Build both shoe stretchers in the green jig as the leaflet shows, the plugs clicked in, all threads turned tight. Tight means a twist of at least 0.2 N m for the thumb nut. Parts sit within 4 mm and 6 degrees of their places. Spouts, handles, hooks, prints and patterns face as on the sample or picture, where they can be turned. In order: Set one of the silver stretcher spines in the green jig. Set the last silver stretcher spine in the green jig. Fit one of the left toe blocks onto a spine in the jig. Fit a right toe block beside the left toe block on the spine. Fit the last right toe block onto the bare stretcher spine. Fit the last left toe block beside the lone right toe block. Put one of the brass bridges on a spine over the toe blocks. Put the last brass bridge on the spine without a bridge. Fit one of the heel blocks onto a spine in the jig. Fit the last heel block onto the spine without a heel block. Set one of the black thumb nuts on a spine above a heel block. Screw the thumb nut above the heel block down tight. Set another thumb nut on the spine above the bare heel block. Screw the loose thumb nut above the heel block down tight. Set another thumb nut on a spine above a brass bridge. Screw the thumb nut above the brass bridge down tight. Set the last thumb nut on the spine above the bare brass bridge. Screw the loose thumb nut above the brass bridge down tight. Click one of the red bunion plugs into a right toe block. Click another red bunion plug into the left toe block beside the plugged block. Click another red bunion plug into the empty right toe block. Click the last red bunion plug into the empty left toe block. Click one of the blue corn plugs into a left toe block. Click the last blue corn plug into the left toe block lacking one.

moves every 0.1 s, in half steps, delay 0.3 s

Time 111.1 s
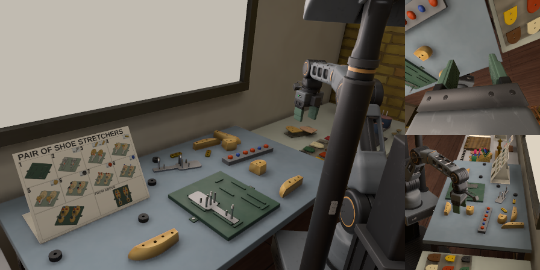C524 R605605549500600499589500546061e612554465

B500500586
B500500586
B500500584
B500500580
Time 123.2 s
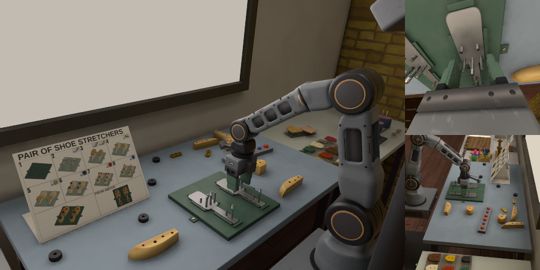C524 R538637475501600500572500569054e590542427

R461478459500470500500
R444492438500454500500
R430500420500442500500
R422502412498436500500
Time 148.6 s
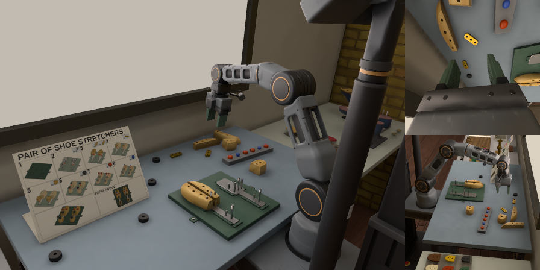C524 R521612550493600505551508414056e568553472

R543540601494596512500
R540562589494584512500
R532576573496568510500
R519576547498542506500
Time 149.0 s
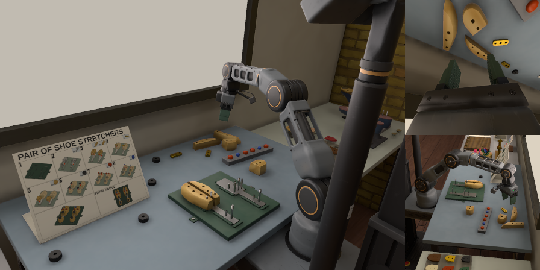C524 R531615571489599508481505402056e569563487

R500500500500500500500
hold
hold
hold
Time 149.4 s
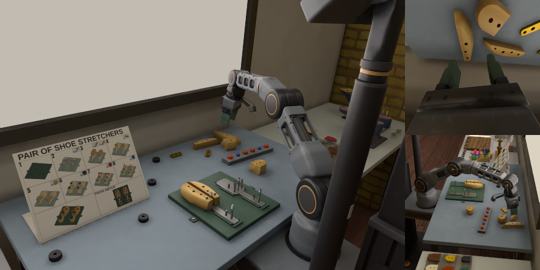C524 R536623581486599510450502413056e570572496

hold
R498500500500500500500
R498500500502502504500
R498504502506504510500
R500510504510506516500
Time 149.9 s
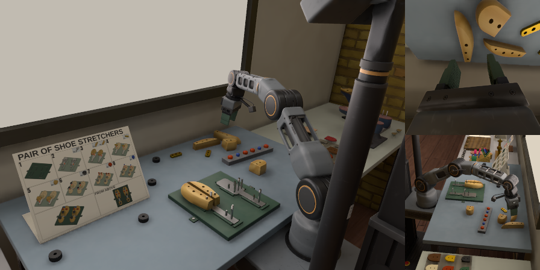C524 R536624582487599509450501413056e570573496

R500518506513508520500
R502524510515508524500
R504528510515508524500
R504532510513508522500
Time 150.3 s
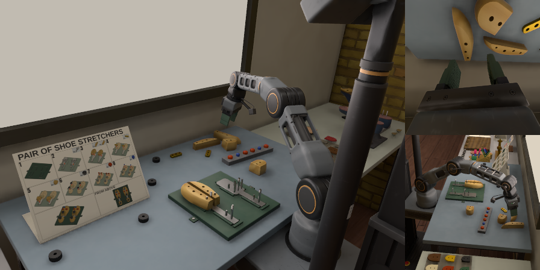C524 R536625582481597513448501415056e571570495

R504528508512506518500
R504522508508504512500
R502514504504502508500
R500508502502502504500
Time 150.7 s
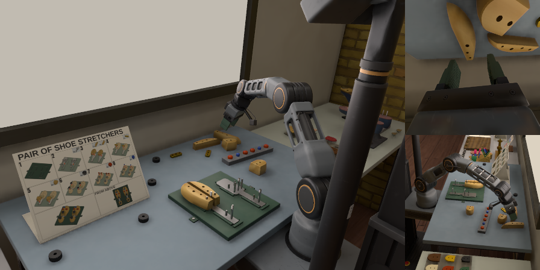C524 R536631584466591525443501418056e575566492

R500504502
hold
hold
hold
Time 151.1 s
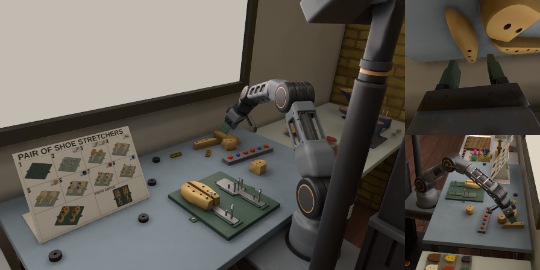C524 R537634585461587529441500419056e576565492

R500506500
R500516502500500500490
R498532502
R500542500
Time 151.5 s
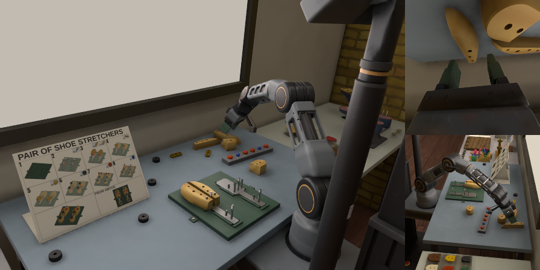C524 R536634585461587529440500420056e576565492

R500538498
R500524500
R500510500
R500504500
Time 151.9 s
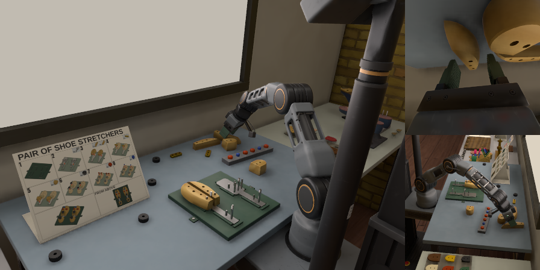C524 R536641585461587529441500420054e576567493

hold
R500500500500500500478
hold
hold
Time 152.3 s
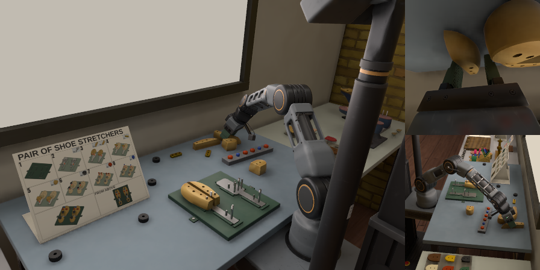C524 R536643585461587529441500420046e576568494

hold
hold
hold
R500490500
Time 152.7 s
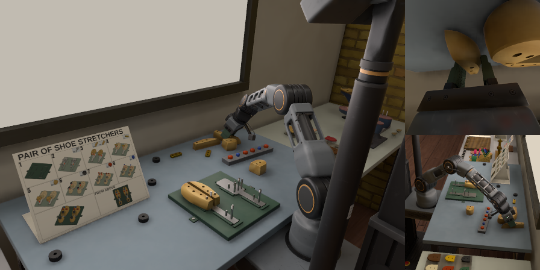C524 R536643585461587529440500420033e576568494

R500476500
R500444500
R500418500
R500400494502494498500
R498398482502486492500
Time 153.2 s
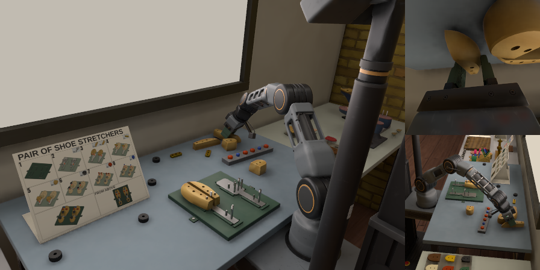C524 R536640585461587529441500420033e576567493

R497406454505468480500
R496422426505448470500
R497450402505426460500
R497478388503412456500
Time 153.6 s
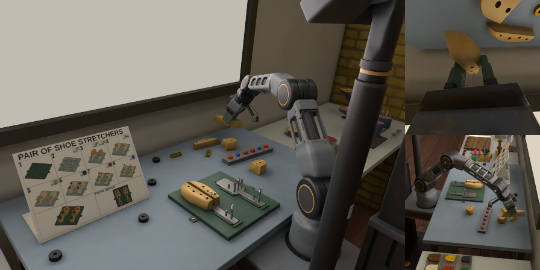C524 R536620583462588528446503416033e577562489

R495498382499406458500
R495502378495402462500
R497502378489398466500
R497502378485396470500
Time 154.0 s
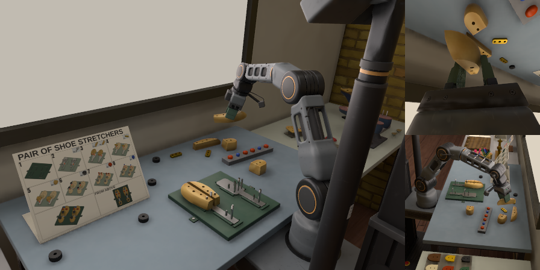C524 R535611562477596514500515401033e576553477

R497502378481394475500
R497502378475394479500
R495500378468392485500
R495500378464392489500
